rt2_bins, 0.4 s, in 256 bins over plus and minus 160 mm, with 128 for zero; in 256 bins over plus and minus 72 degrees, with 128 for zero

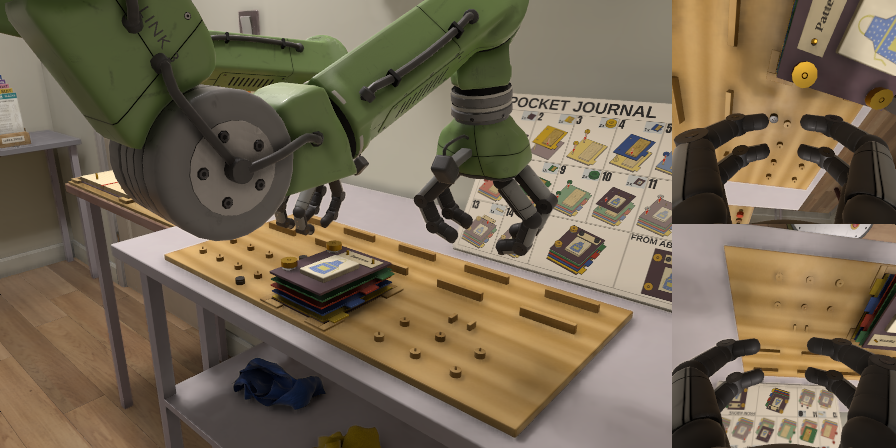R 436 -217 951, 20 3 -98, -13 99 1, 46, tips 19 -31 130, 18 31 130, -18 31 131, -18 -30 131. L 463 118 879, -7 10 -99, -96 -26 4, 30, tips 19 23 130, 18 -23 131, -18 -23 130, -18 23 131. Base. Camera -100 -529 1183, 66 68 -33, 71 -70 -2

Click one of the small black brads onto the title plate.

0 128 128 128 128 128 128 163 128 128 128 128 128 128 128 128 128 128 128 128 129 155 105 132 126 137 192 128 128 128 128 128 128 128 128 128 128 128 128 128 128 128
